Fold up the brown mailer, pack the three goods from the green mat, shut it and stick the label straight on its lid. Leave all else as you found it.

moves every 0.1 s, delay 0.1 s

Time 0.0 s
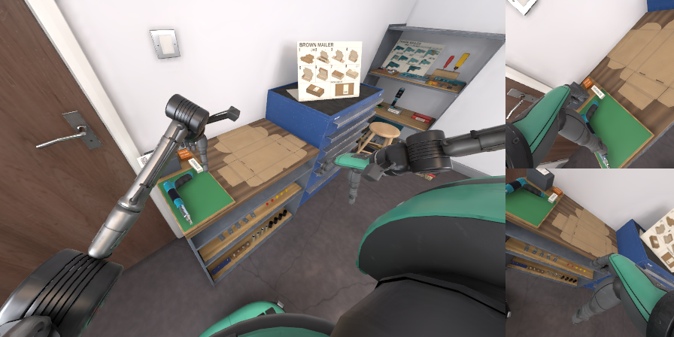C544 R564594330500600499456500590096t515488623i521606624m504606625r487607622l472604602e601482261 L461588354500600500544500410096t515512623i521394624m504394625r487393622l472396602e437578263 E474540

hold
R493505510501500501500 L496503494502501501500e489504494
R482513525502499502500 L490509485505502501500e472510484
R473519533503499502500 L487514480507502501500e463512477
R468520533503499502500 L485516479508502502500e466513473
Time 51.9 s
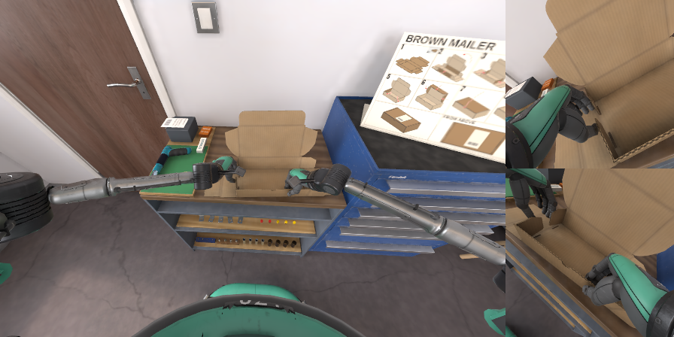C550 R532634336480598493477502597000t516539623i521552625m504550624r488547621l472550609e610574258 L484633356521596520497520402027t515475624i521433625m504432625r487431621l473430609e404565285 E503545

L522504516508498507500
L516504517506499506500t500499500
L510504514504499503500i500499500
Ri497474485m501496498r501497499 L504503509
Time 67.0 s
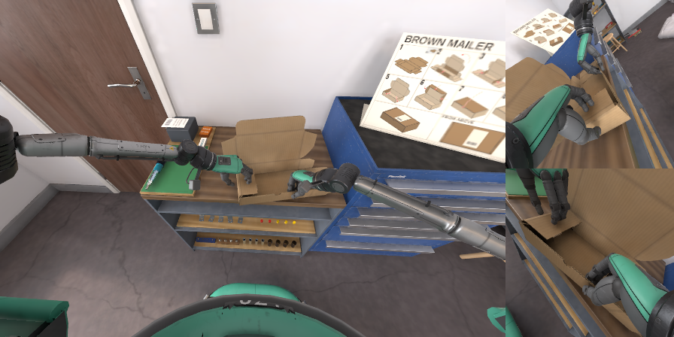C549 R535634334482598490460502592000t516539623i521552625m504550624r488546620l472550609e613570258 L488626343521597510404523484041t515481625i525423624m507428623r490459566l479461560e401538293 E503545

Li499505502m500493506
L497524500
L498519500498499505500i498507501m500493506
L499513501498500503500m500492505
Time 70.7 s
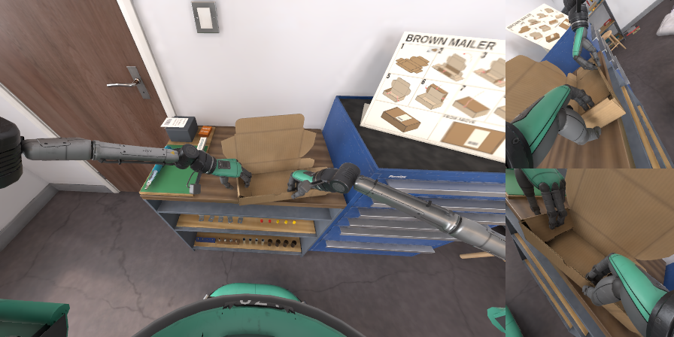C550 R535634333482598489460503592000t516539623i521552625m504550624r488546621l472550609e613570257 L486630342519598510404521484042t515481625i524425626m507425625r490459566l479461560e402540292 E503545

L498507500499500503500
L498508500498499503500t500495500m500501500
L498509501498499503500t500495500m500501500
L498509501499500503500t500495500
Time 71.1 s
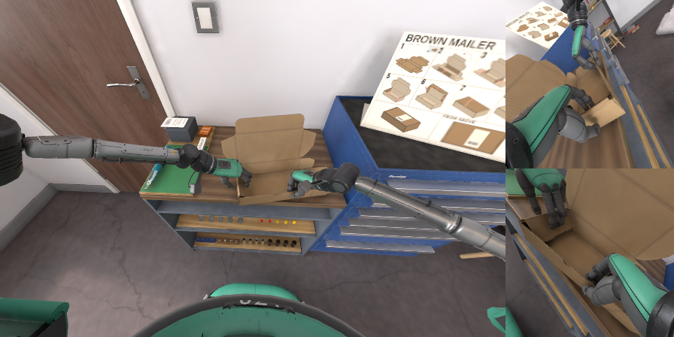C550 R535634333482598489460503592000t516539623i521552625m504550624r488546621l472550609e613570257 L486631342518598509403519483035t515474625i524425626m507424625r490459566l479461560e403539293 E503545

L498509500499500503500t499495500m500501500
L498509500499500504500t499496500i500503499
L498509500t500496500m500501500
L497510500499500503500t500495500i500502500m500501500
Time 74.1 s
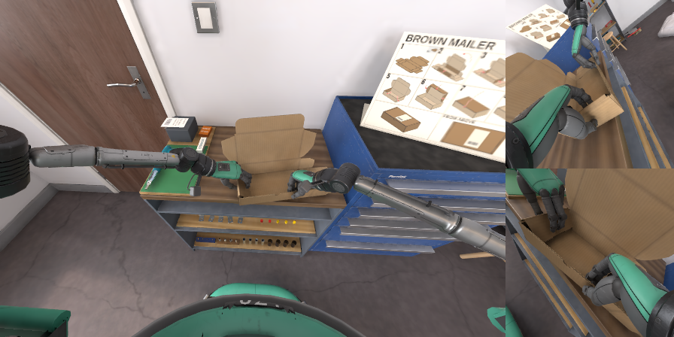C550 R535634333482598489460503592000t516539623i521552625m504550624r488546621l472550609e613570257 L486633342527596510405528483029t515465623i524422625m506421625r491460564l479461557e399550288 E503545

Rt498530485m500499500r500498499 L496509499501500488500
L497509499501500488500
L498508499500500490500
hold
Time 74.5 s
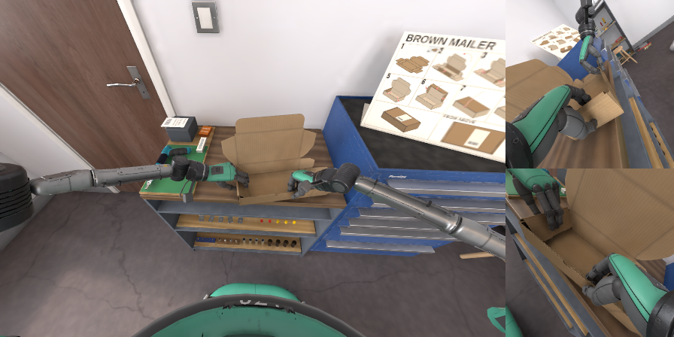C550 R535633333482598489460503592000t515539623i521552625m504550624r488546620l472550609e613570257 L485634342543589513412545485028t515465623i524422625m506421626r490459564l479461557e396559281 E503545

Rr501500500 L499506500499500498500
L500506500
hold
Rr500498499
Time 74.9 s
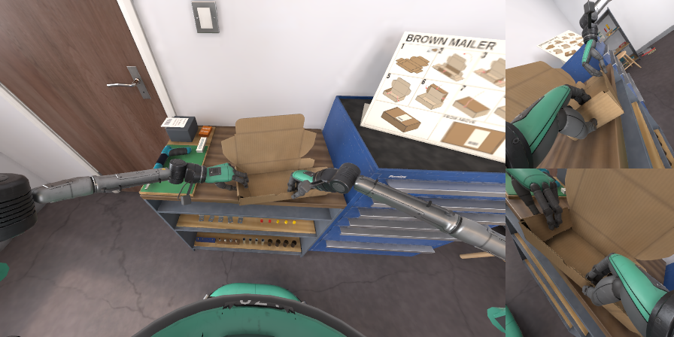C550 R535634333482598489460503592000t515539623i521552625m504550624r488546621l472550609e613570257 L485634342546588513413547485028t515464623i524422625m506421626r490459564l479461557e396560281 E503545

hold
Rt497528487i498475486 L500506500499500501500
Rt497525489i498476487m500501500r500499499 L499507499499500507500m500506499r500500499
Rt496522490i498478488r500499500 L499509499498501513500t501497500
Rt497521491i499479489 L500509499497501516500i499507500
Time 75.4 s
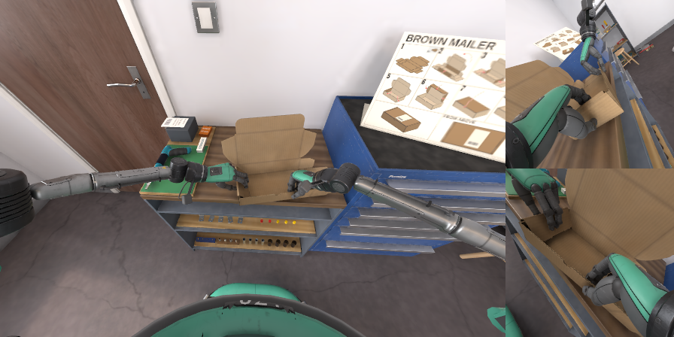C550 R535634333482598489460503592000t515538623i521552625m504551624r488546620l472550609e613570257 L485634342538592513409539485027t515463623i524421625m507421626r491459563l479461557e397556284 E503545

Rt497520492i499480490r500499500 L500511499496500517500t501497499i499508499m499507498r499500499l500499499
Rt498519493i499481491m500497498r500501500 L500513500496499516500t501496499m499508498
L499515500496499514500t501494498m500506499
L497517500497500509500r500499500l500500499
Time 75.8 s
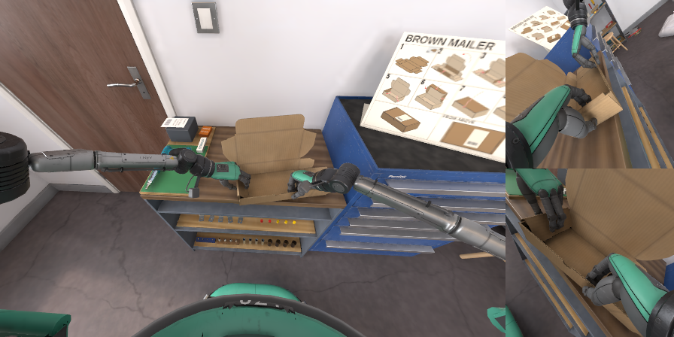C549 R535634333482598489460503592000t515538624i520552625m504550623r488547621l472550609e613570258 L486634342519598510404521483025t515463623i523423625m506423624r490459560l479460556e402544292 E503545

Rt497519493m500499499r500499499 L495518499
L495519499
Rr500499500
Ri500482491 L495518499
Rt498518493
Rt499523490i500480489m500498499 L495518499497500502500
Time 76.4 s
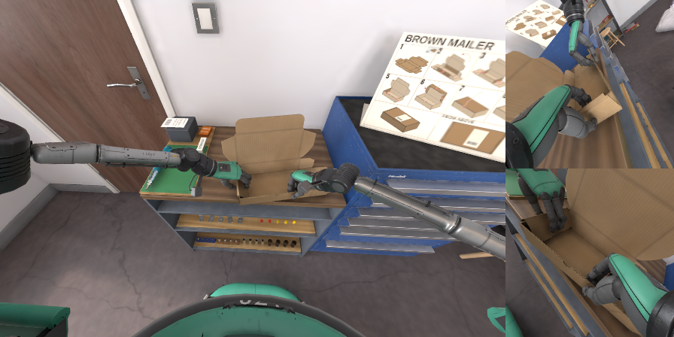C549 R535634333482598489460502592000t514538624i519552625m504550623r488546621l472550609e613570258 L485634343517598511403519484026t516463623i524422625m506423624r490458559l478460555e402543293 E503545

Rt500531485i499476487m501496498r501499499 L495516499498500497500
Rt501532484i499475486m501495498 L495514498499500492500r500501502
Rr501497499 L494512498499500489500
R501507501t500532484r500498499 L494510498499501487500m500506500
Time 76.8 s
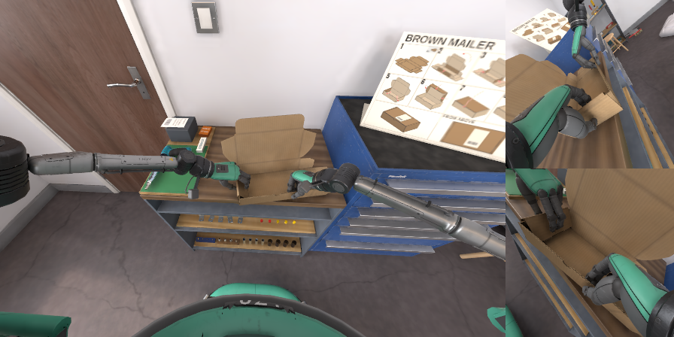C550 R535634333482598489460503592000t515538624i521552625m505549623r489546620l472550609e613570257 L485634342528595512406530485026t515464623i523423625m506423625r490458561l478460555e398550287 E503545

L494510499500501487500t501492497i500507499m500506499
Rr500498499 L494510499500500487500t501491497i500508499m500507498
L495510499499500492500t501490497
L497509499499500497500t501490497i499509499m499508498
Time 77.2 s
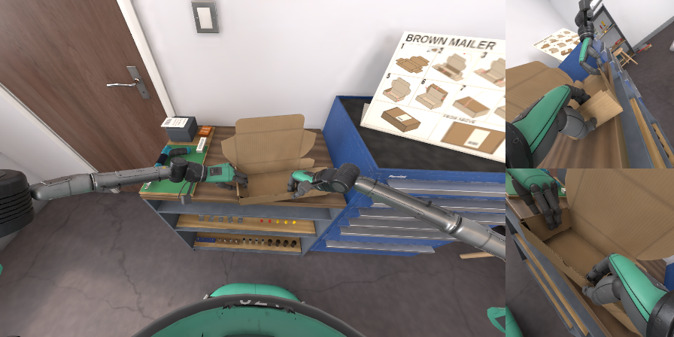C550 R535634333482598489460503592000t515538624i521552625m505549623r488545620l472550609e613570257 L485634342543589514412545487024t515461622i524423625m507423625r490458562l478460555e396560281 E503545

hold
Lt502489496i499511498m500510497r500500498
hold
Lt502487495i499512498m500511497
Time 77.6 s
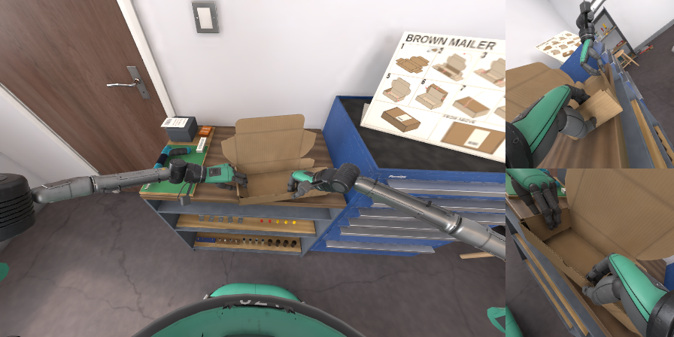C550 R535634333482598489460503592000t515538624i521552625m505549623r488545620l472550609e613570257 L485634342544589514412546487023t515461622i524424625m507423625r490458562l478460555e396560281 E503545

hold
Rt500531485i498476488m500497499 Lt502485494i499512498m499511497l500499499
Rt499527487i498478489m500498499 L499508499497499505500t502484494i499513498m499511497r500500498
Rt499525489i498479490 L500508500496499511500t503483493m500512496l500499498
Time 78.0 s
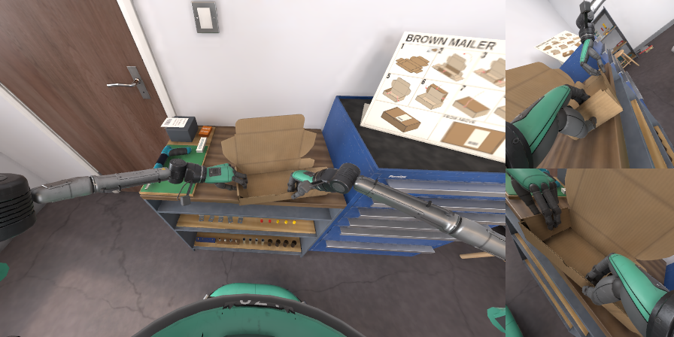C550 R535634333482598489460503592000t515538624i521552625m505550623r488545620l472550609e613570257 L485634342541590514411543487022t515461622i524424625m506424625r490457561l478459554e396559282 E503545

Rt498523490i498480490m500499499 L501508500495499515500t503483493i498514497m500513496r500500498
Rt498522491i498481491r500499499 L501510500495499516500t503482492r500500498l500500498
Rm500499500 L501512500495499515500r500500498
Rt498521491i497482491 L500514500496499514500t502482492i499512498m499511497r500500498l500499499
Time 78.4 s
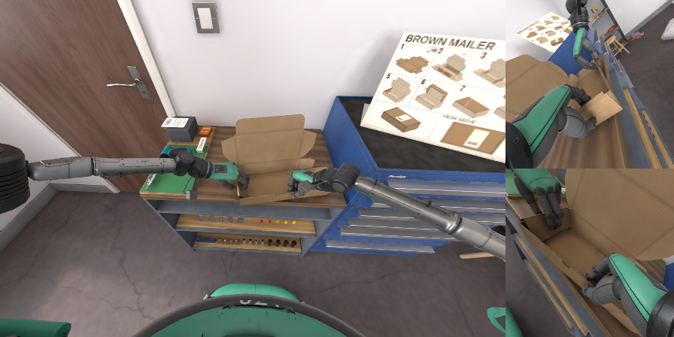C550 R535634333482598489460503592000t516538624i522552625m505550623r488545620l472550609e613570257 L485634342523597511404524484020t515461622i523426624m507426624r490457557l478459552e400547290 E503545

L498516500m499510498
L496518500497500505500
Rt497520492 Lt502482492i499510499m500509499l501500499
L495518499
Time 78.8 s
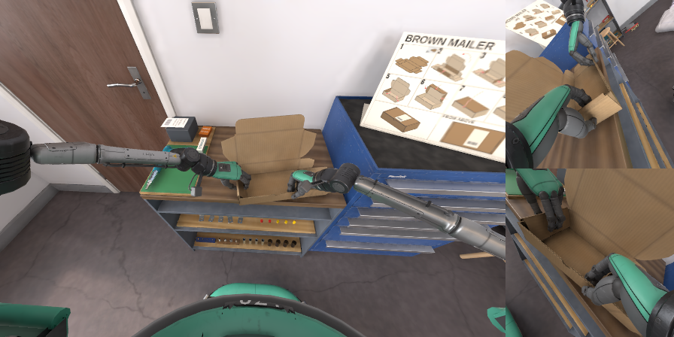C549 R535634334482598490460502592000t516538624i523552625m505550624r488545620l472550609e613570258 L485634342517598510403518483020t515462623i523426624m506426623r490457556l478458551e403543293 E503545

Ri497483492 Lt502482493
hold
Rt498524490i497480490 L495518499498500501500t503478490i499512498m499511498
Rt500532485i499475487m500496498r501498499 L495516499498500497500t504471485i499517497m499515497
Rt501533484i499475486 L495514499499500492500t504470484i498518496m499516496
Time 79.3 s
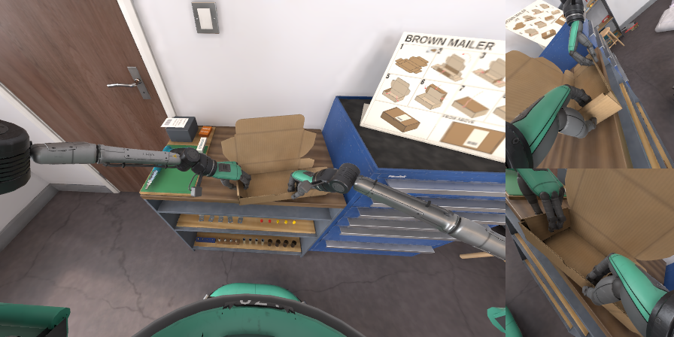C549 R535634333482598490460502592000t515538624i521552625m505550624r488545620l472550609e613570258 L485634342518598511403520484020t515461623i523426625m506426623r490457556l478458551e401545291 E503545

Rt500534483i497474486m500495498l500499500 L495512499499500489500t504469484
L494510499500500487500
L495510499500500486500
Rm500496498 L495510499500500487500r500500498
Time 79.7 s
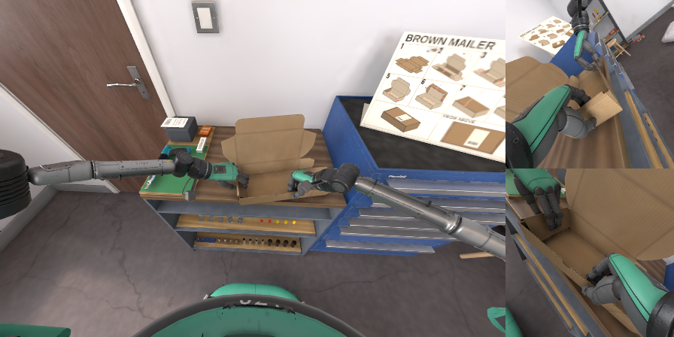C550 R535634333482598489460503592000t516538624i521551625m504549624r489545620l472549609e613570257 L485634342535593513408536486019t515461622i523427625m506427625r490456558l478458551e396556283 E503545

L496510499499500491500
hold
hold
Rt500532484i497476487m500497498r500499500 L499508500497499505500t504474487r500501498
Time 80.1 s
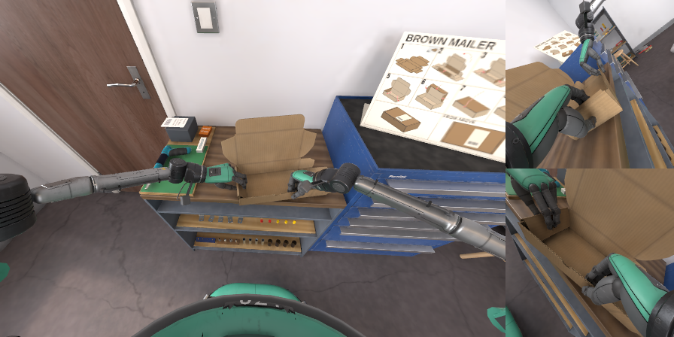C550 R535634333482598489460503592000t516538624i521551625m504549624r489545620l472549609e613570257 L484634342543589514412545488018t515459622i523426625m506426625r490455558l478458551e396560281 E503545

Rt499529486i498478488m500498498 L500508500496499511500t504477488i499516496m500514494
Rt499527488i498479489m500499499r499500500 L501509500495499514500t503480490i499514496m500513495
Rt498525490i498480490 L501510500494499515500t503481492i499513497m500512496r500501499
Rt498523490r500499500 L501512500495499515500t502482492m499511496
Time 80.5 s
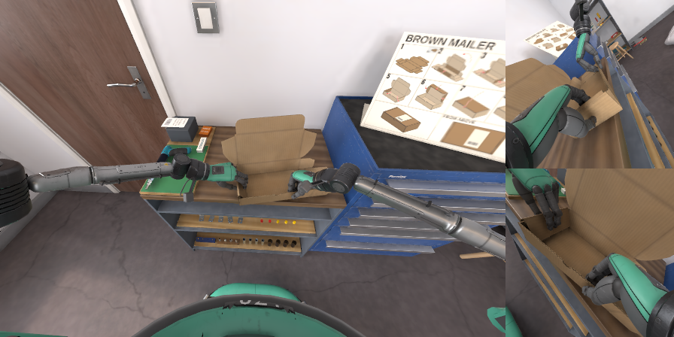C550 R535634333482598489460503592000t515538624i520551625m504549623r488545620l472549609e613570257 L485634342529595513406531485018t515459622i523426625m507426625r490457555l478458550e398550287 E503545

Rt498523491m501499500 L500515500495499513500i499511498m499510497
Rt498522491i498481491 L498517500496499509500t502482492
L496518500
hold
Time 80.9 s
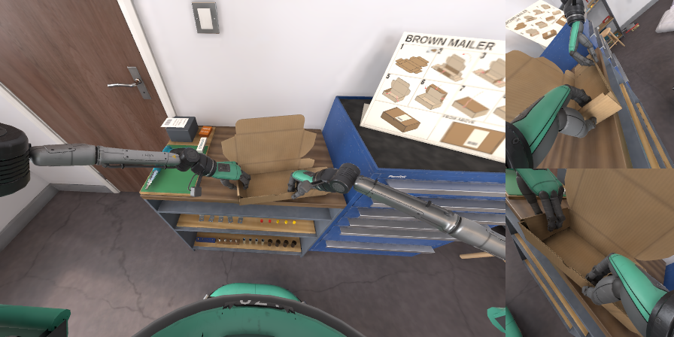C549 R535634334482598490460502592000t515538624i522552626m505550624r488545620l472549609e613570258 L485634342517598510403518483018t515460623i523427624m506427623r490457555l478458550e402543292 E503545

Rt498521491i497481491 Lt502483493m500508499
Li499509499
hold
Rt498525489i497479489m500498499r501498499 Lt502487495i500507499m500506499
Rt500533484i497475486m500495498r501497499 L497516500t500496499i500503500m500502500
Rt500534483i497474486 L498513500497500503500t500501500i499500500m499500500
L499510500497500504500t500501500i500499500m500499500
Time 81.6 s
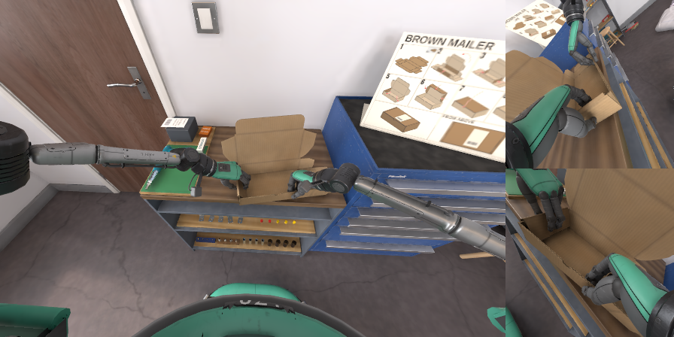C549 R535634334482598490460502592000t516538624i521551625m505549624r488545620l472549609e613570258 L485634342516598511403518483020t515461623i524426625m507426623r490457555l478458550e402542293 E503545

Rr500497498 L500508500t500502500i500499500m500499500
Rt500534482 L500507500t500502500i500499500m500499500
Lt500508500i500495500m500495501r500501502l500501501
R501507501 Lt500519501i500493501m500492502r500501504l500501503
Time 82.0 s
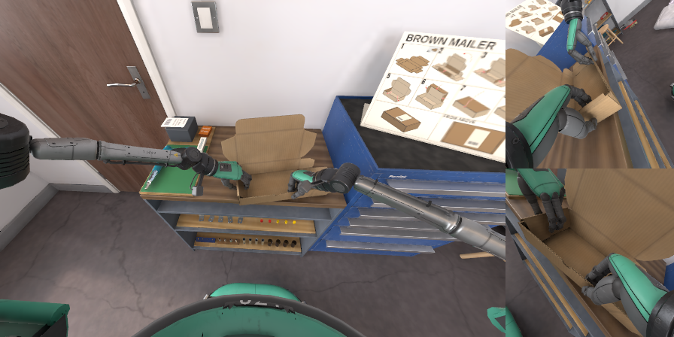C550 R535634333482598489460503592000t516538624i521551625m505549624r488544620l472549609e613570257 L485634342514599510403515483026t515464623i523423625m506423623r490457555l478458550e404541293 E503545

R501507502 Lt500517501i500493500m500491502r500502506l501502506
R500507503 Li500495500m500493501r500502510l500500505
R500507504 Li500497500m500498500r500500509l500501502
Lm500501500r500501508l500500502
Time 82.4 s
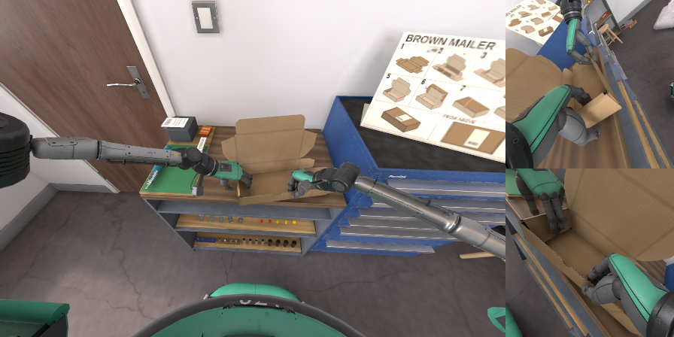C550 R535634334482598489460503592000t516538624i521551625m505548624r488544620l472549609e613570258 L485634342514599510403515483053t515481624i523414625m506413625r490460561l478460556e404540293 E503545

Lm500503500r500500508
Li500502500r499499509
Li500503500l500500502
L501508500497500501500m500503500r499498507l501501502
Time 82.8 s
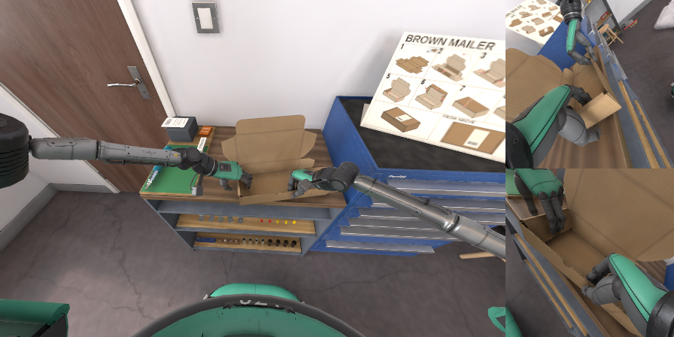C550 R535634334482598489460503592000t516537624i521550625m505548624r488544620l472549609e613570258 L485634342514599510403515483053t515482624i523414625m507414625r490461567l478460557e403540293 E503545

Lr500498506l500500501
Li500502500l501500501
Li500502500
Li500503500r500498505
Lr500498504
